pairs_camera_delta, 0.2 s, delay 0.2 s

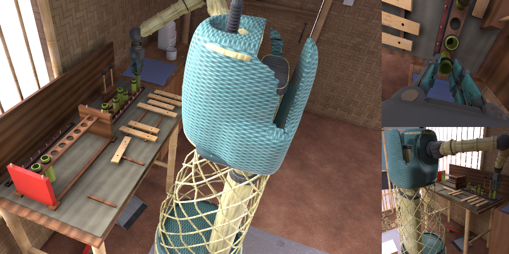R -338 -361 1842, -10 76 64, -94 -28 19, 28. Base. Camera 1084, 10 -76 -64

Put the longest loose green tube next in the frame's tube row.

position x=+6 y=-38 z=-32 rotation rx=-0.2 ry=+0.0 rz=+0.0 grip=-6 | base forward=+0 left=+0 turn_left=+0.0
